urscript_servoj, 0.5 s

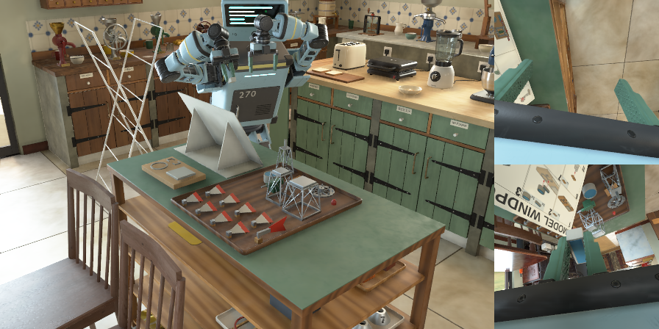R joints 135 52 -70 99 -100 95 49, 572 -298 1240, 63 2 -77, 4 100 6, 20. L joints 152 2 -81 84 -54 102 -91, 360 -65 1216, 0 0 -100, 0 100 0, 110. Torso joints 412. Base. Camera 2428 -905 1692, -86 32 -40, 35 94 -1
servoj([2.3639, 0.9060, -1.2159, 1.7335, -1.7522, 1.6616, 0.8492]) # right
rq_move(209) # right
servoj([2.6580, 0.0284, -1.4186, 1.4607, -0.9493, 1.7736, -1.5928]) # left
rq_move(0) # left
set_torso([0.412])
set_base([0.000, 0.000, 0.0000])

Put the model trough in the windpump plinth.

servoj([2.2404, 1.1056, -1.1885, 1.5295, -1.6439, 1.5640, 0.3287]) # right
rq_move(254) # right
servoj([2.6568, 0.0287, -1.4192, 1.4617, -0.9495, 1.7733, -1.5927]) # left
set_base([0.000, 0.000, 0.0001])
